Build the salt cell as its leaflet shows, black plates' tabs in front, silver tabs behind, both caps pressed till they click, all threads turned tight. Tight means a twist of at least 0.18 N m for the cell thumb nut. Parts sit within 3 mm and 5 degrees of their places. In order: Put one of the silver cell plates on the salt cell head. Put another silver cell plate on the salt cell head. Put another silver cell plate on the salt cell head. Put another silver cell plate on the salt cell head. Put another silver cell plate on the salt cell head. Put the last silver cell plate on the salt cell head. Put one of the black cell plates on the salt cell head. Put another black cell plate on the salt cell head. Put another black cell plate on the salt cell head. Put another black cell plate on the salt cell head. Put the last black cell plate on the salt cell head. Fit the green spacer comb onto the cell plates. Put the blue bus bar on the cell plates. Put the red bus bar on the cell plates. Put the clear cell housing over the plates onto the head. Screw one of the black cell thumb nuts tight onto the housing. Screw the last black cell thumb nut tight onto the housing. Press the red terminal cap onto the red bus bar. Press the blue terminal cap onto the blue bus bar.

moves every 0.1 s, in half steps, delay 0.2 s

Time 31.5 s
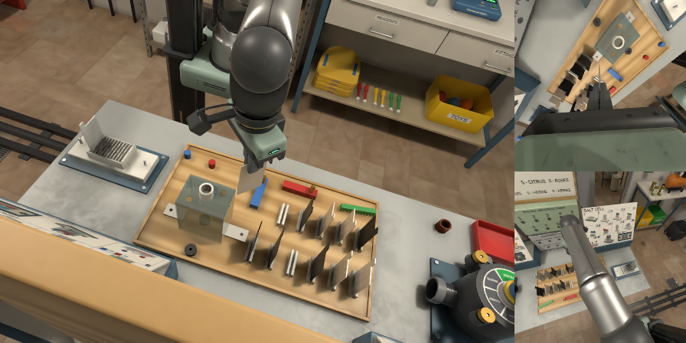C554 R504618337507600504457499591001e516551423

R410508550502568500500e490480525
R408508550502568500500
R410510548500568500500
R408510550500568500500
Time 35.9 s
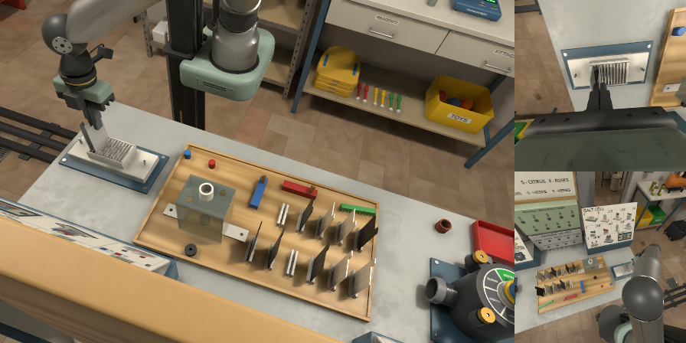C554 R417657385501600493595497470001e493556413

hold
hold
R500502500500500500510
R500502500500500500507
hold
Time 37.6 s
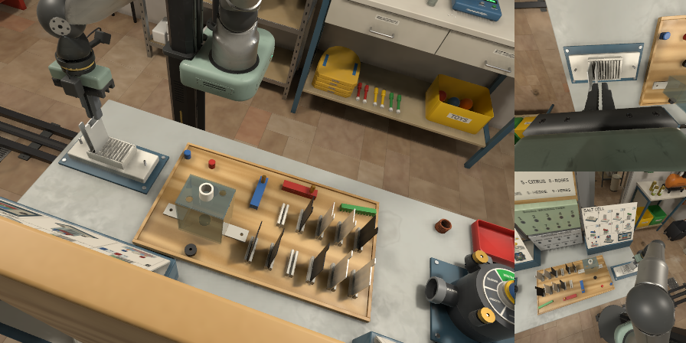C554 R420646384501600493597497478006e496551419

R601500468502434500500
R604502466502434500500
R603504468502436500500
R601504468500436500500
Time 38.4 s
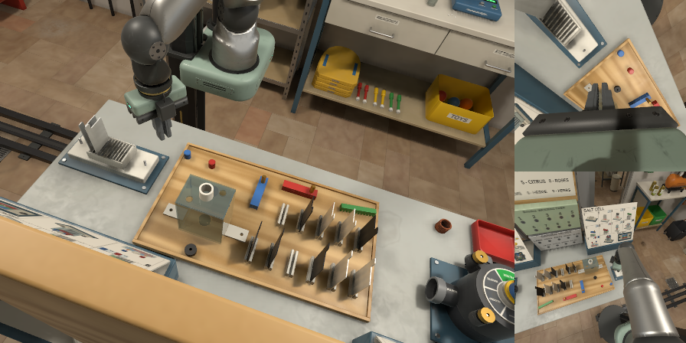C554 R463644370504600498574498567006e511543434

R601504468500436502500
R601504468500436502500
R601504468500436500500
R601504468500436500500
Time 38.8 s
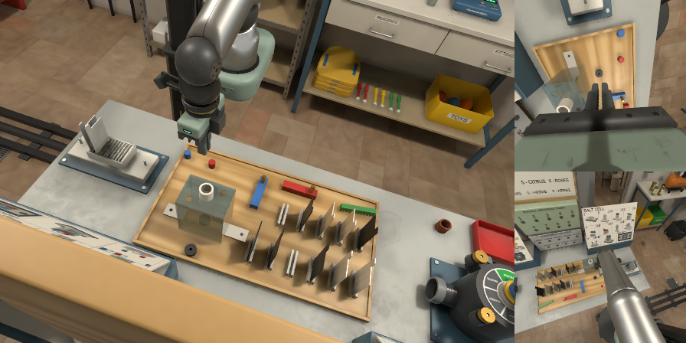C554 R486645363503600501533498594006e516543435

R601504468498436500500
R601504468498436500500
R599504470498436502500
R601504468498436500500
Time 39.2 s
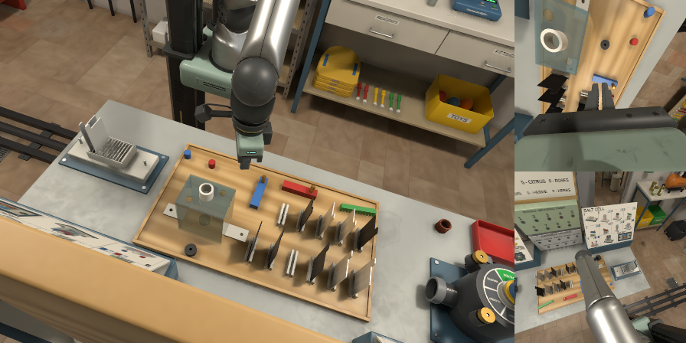C554 R509645356502600502483499599006e522545434

R601504468500434500500
R599504468500436500500
R601506468498436500500
R597510469498438500500
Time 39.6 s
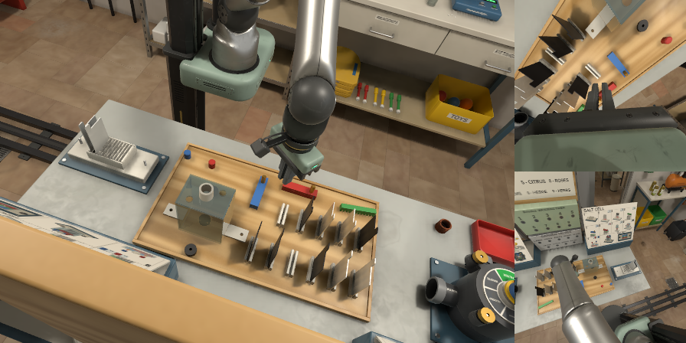C554 R531646349500600502437499578006e528550430

R589516472498444500500
R570522478498456500500
R544528486498472498500
R521526493498488498500
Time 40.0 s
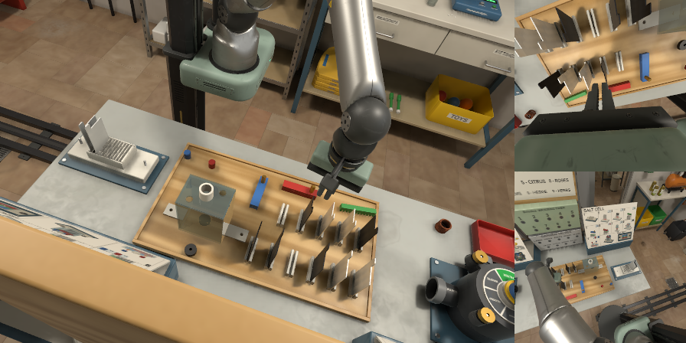C554 R552648342499600501409499541006e534557424

R506514497
R502506502500500500500
hold
R498500500
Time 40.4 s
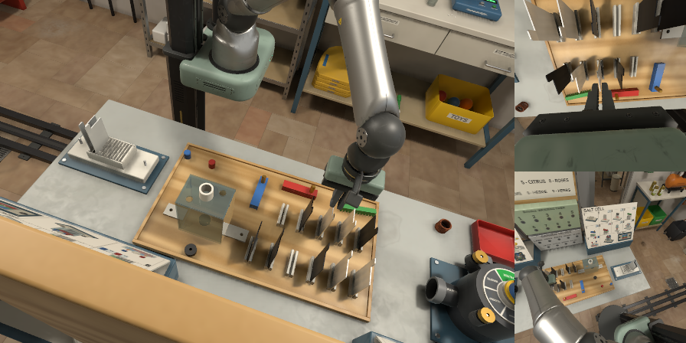C554 R559653340500600500404500528006e537561421

hold
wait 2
R500508500500500500516
R500516500
R500526502
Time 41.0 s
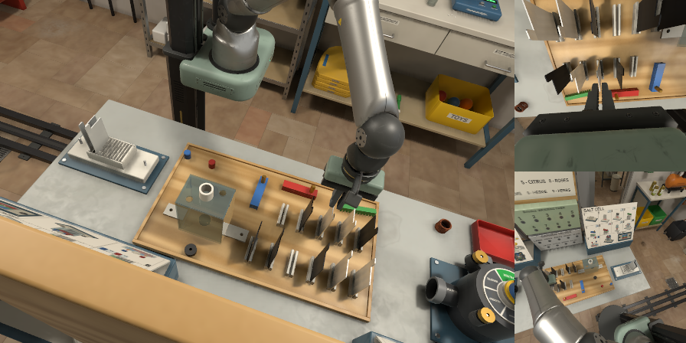C554 R558654340500600500404500528006e537561421

R498530502
R498532500
R500530500
R500526500
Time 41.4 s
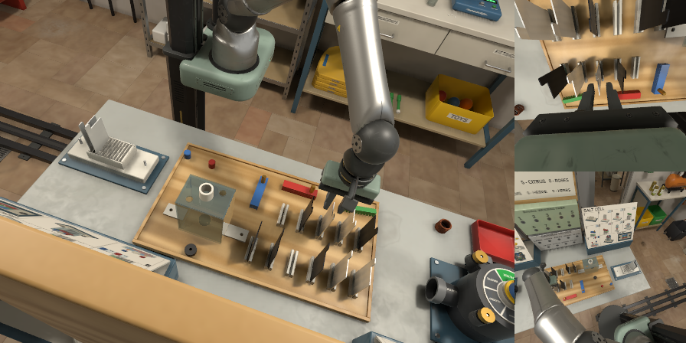C554 R558659340500600500404500528022e537563420

R500518500
R500510500
hold
hold
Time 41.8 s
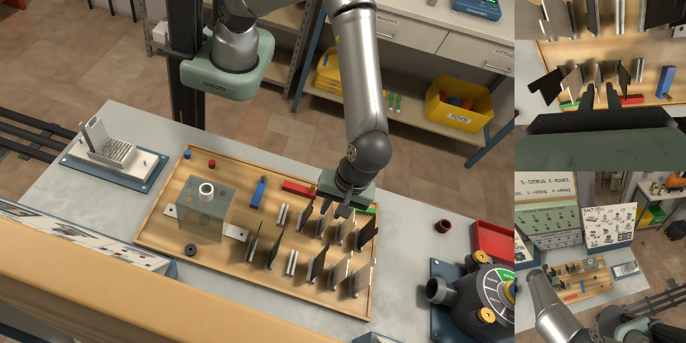C554 R558664340500600500404500528022e538565418

hold
R500498500500500500478
hold
hold
hold
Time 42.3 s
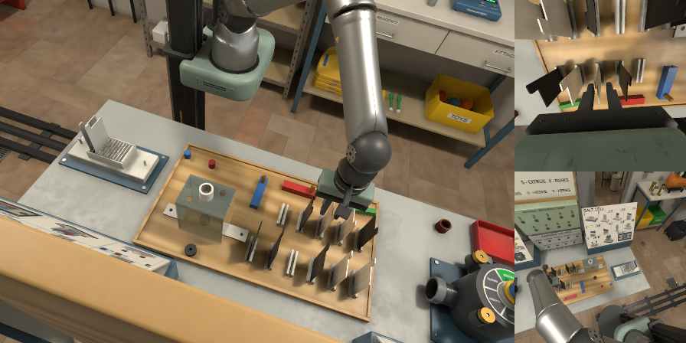C554 R558665340500600500404500528016e538565418

R500494500
R500484500
R500470500
R500462500
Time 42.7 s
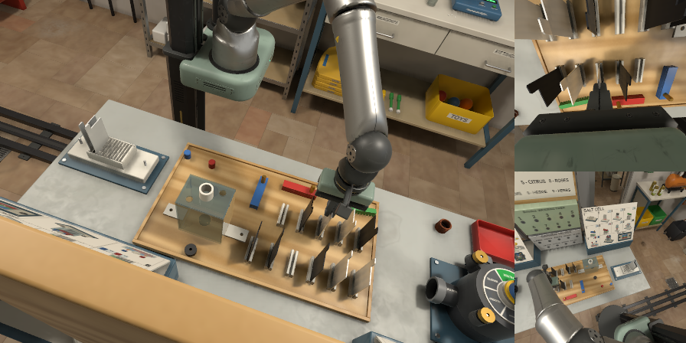C554 R558664340500600500404500528001e538565418

R500450500
R500436500
R500420500
R500406500
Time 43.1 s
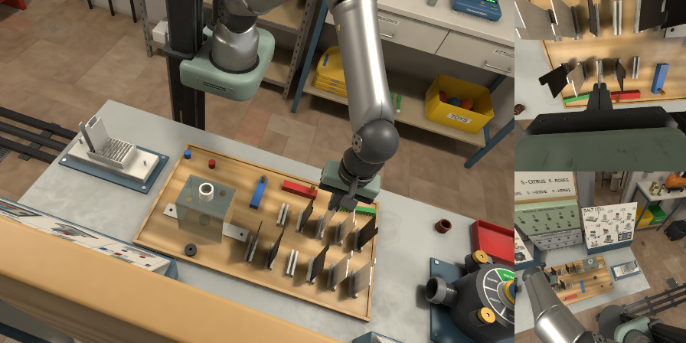C554 R558656340500600500404500528001e537562421

R487406504
R466418509
R441448518
R417484527
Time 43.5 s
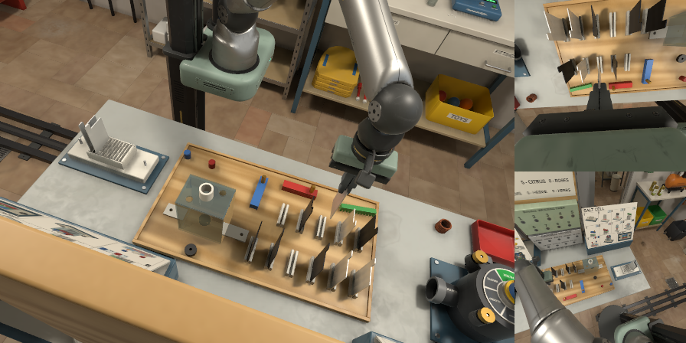C554 R557636340500600500404500528001e533556425

R403506531
R401510530
R401510530
R401510530
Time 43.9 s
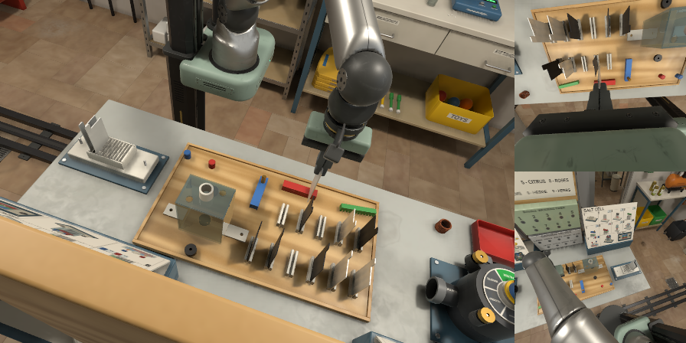C554 R540630346500600500404500528001e525547432

R401510530500502500500
R401510530
R401510530500500500500
R401510530
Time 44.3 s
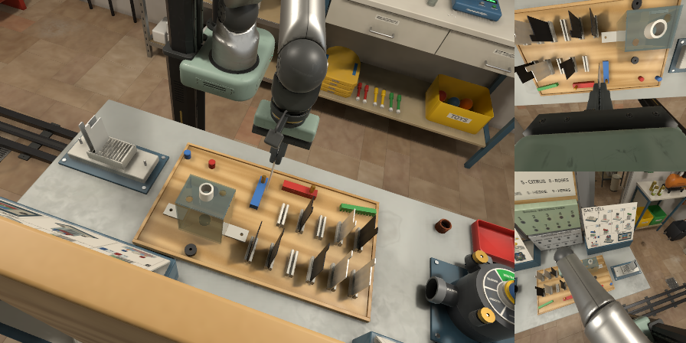C554 R518633353501600500404501529001e516542437

R401510532
R401512530500500500500
R401510530
R401510530500502500500
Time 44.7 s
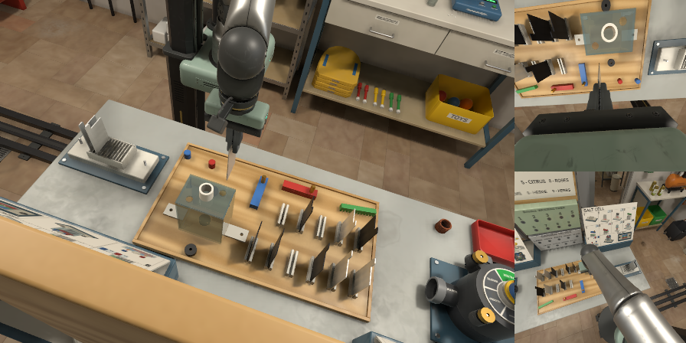C554 R496635360501600500404501529001e508538441

R401510532
R401510530
R401510530500500498500
R401512530
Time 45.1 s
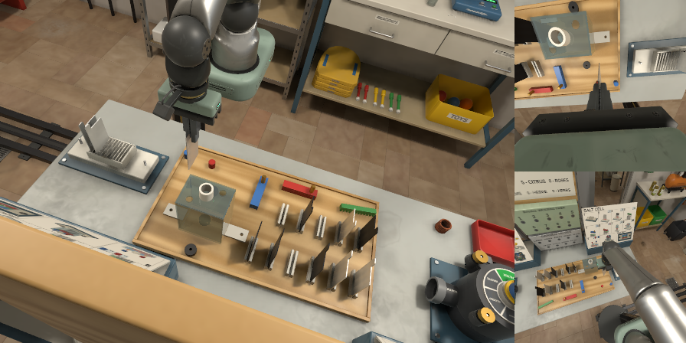C554 R474638367501600499404502530001e501537442

R401512530
R401510530
R401510530
R401510532
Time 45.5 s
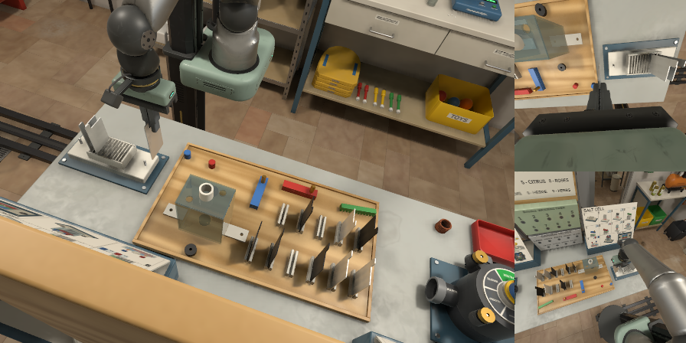C554 R452640374503600499404503529001e494538440

R405514531
R412520526500502500500
R432526521
R464532511
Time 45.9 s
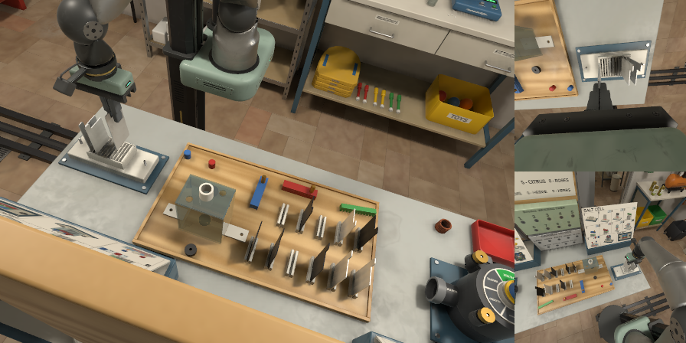C554 R430643381503600499405503530001e486541436

R487528504
R498516500
hold
hold
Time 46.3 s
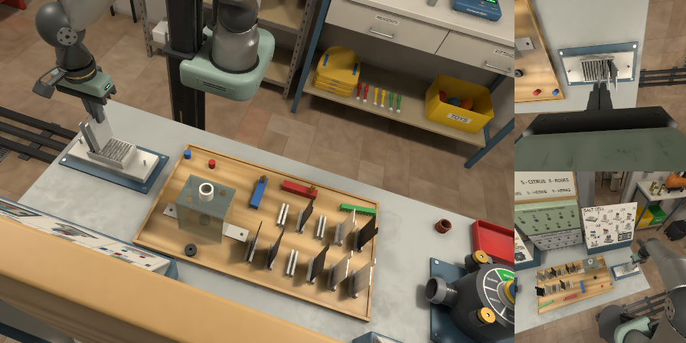C554 R420649384503600500405503530001e481544431

R500500500
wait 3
R500502500
R500506500
R500508502
R500510502
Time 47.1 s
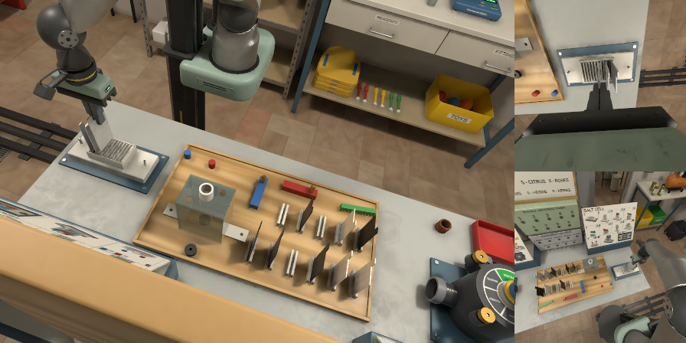C554 R420650384503600499405503530001e480545431

R500510500
R500510500
R500508500
R500508500
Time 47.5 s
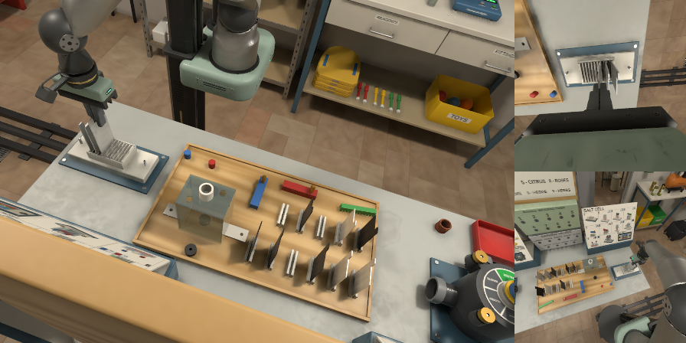C554 R420652384503600500405503530001e480545430

R502510498
R502510498
R500510500
R500510500
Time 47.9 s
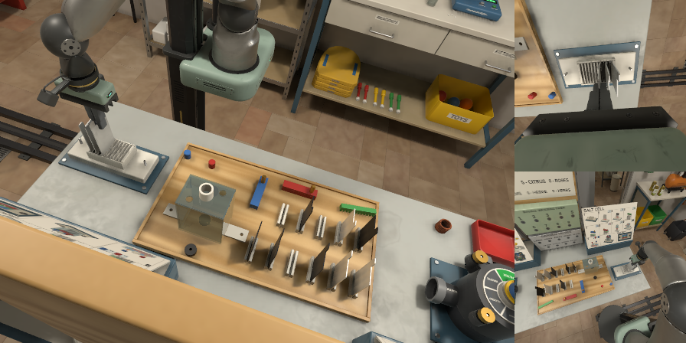C554 R420654384503600499405503530001e480546429

R500510500
R500510500
R500510500
R500510500
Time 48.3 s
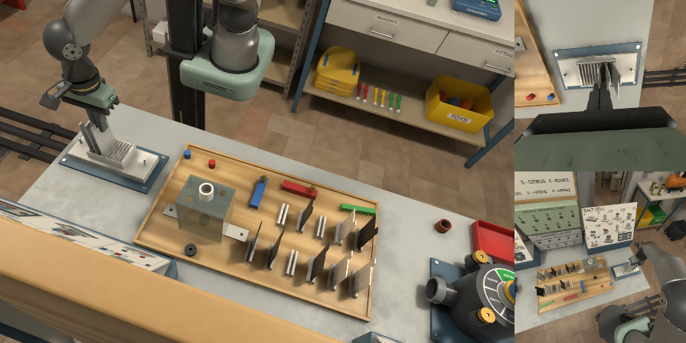C554 R420657384503600499405503530001e479547428

hold
R500502502
hold
R500502500500500500500
